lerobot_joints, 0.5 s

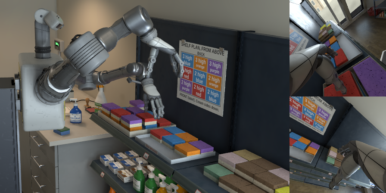R joints 143 102 -106 140 98 -77 64, 465 -314 417, 0 0 -100, 100 0 0, 104, tips 9 -10 133, 25 112 135, 7 113 135, -11 113 131. L joints 44 55 -32 114 88 -75 -23, 594 187 106, 2 -1 -100, -20 98 -2, 104, tips 8 13 132, 25 -115 134, 7 -115 134, -11 -116 131. Torso joints 920. Base. Camera -84 -1800 733, 30 92 -25, 95 -30 3
{"right_j1.pos": 143.4, "right_j2.pos": 102.4, "right_j3.pos": -106.4, "right_j4.pos": 139.6, "right_j5.pos": 97.8, "right_j6.pos": -77.0, "right_j7.pos": 63.8, "right_grip.pos": 100, "right_thumb_x.pos": 8.8, "right_thumb_y.pos": -10.0, "right_thumb_z.pos": 133.1, "right_index_x.pos": 24.9, "right_index_y.pos": 112.2, "right_index_z.pos": 134.9, "right_middle_x.pos": 6.5, "right_middle_y.pos": 112.7, "right_middle_z.pos": 135.3, "right_ring_x.pos": -11.4, "right_ring_y.pos": 113.1, "right_ring_z.pos": 131.3, "left_j1.pos": 43.9, "left_j2.pos": 54.5, "left_j3.pos": -32.2, "left_j4.pos": 114.3, "left_j5.pos": 88.5, "left_j6.pos": -74.7, "left_j7.pos": -22.8, "left_grip.pos": 100, "left_thumb_x.pos": 8.4, "left_thumb_y.pos": 12.5, "left_thumb_z.pos": 132.2, "left_index_x.pos": 24.8, "left_index_y.pos": -114.8, "left_index_z.pos": 133.9, "left_middle_x.pos": 6.7, "left_middle_y.pos": -114.8, "left_middle_z.pos": 134.3, "left_ring_x.pos": -11.2, "left_ring_y.pos": -115.5, "left_ring_z.pos": 130.6, "t1.pos": 919.6, "forward.pos": 0.0, "left.pos": 0.0, "turn_left.pos": 0.0}

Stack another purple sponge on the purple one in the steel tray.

{"right_j1.pos": 143.3, "right_j2.pos": 102.3, "right_j3.pos": -106.5, "right_j4.pos": 139.6, "right_j5.pos": 97.7, "right_j6.pos": -77.0, "right_j7.pos": 63.8, "right_grip.pos": 100, "right_thumb_x.pos": 8.8, "right_thumb_y.pos": -9.9, "right_thumb_z.pos": 133.1, "right_index_x.pos": 24.9, "right_index_y.pos": 112.2, "right_index_z.pos": 134.9, "right_middle_x.pos": 6.5, "right_middle_y.pos": 112.7, "right_middle_z.pos": 135.4, "right_ring_x.pos": -11.4, "right_ring_y.pos": 113.0, "right_ring_z.pos": 131.4, "left_j1.pos": 35.9, "left_j2.pos": 67.4, "left_j3.pos": -23.6, "left_j4.pos": 110.9, "left_j5.pos": 101.9, "left_j6.pos": -76.5, "left_j7.pos": -37.8, "left_grip.pos": 100, "left_thumb_x.pos": 8.8, "left_thumb_y.pos": 11.8, "left_thumb_z.pos": 131.9, "left_index_x.pos": 24.8, "left_index_y.pos": -114.7, "left_index_z.pos": 133.9, "left_middle_x.pos": 6.7, "left_middle_y.pos": -114.8, "left_middle_z.pos": 134.3, "left_ring_x.pos": -11.2, "left_ring_y.pos": -115.6, "left_ring_z.pos": 130.8, "t1.pos": 919.7, "forward.pos": 0.0, "left.pos": 0.0, "turn_left.pos": 0.0}
